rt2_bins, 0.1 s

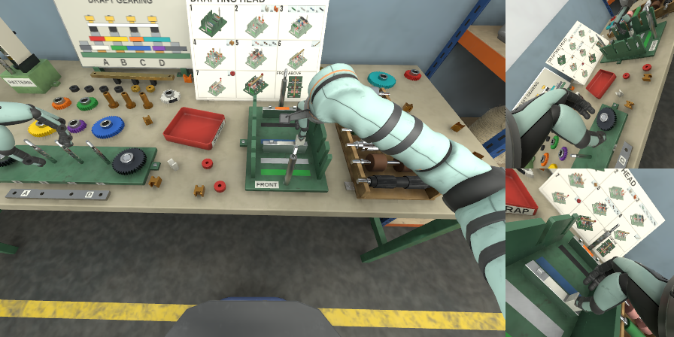R 574 -122 77, -1 -1 -100, 100 -2 -1, 22, tips 12 22 104, 18 57 105, 3 56 105. L 411 344 193, 0 -1 -100, -90 43 -1, 34, tips 13 -16 104, 18 -63 105, 4 -63 105. Base. Head 0 42. Camera 192 3 460, 56 0 -83, 0 -100 0

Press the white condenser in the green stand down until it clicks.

0 128 127 136 128 128 128 190 128 128 128 128 128 128 128 128 128 131 124 130 129 128 126 177 128 128 128 128 128 128 128 129 128 128 128 128 128 128
